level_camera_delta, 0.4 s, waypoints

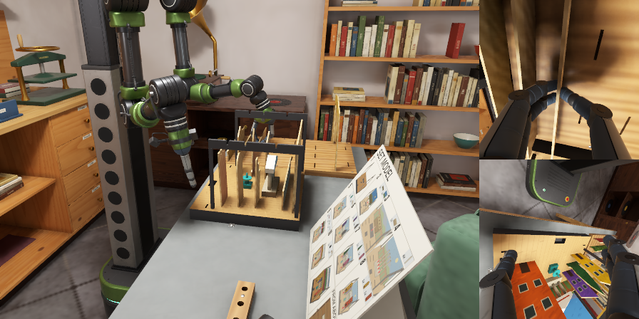R -147 403 978, 11 83 55, -18 -53 83, 126, tips 0 -75 145, 12 74 146, -12 74 146. L 87 494 1414, -13 99 3, 97 14 -21, 0, tips 0 8 144, 12 -7 146, -12 -7 147. Base. Camera 529, 0 38 93, 100 0 0

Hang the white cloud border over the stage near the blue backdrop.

R500500500500501500500i500500500m500500500 L501458499t500474484i500520489m500523487 B500500500
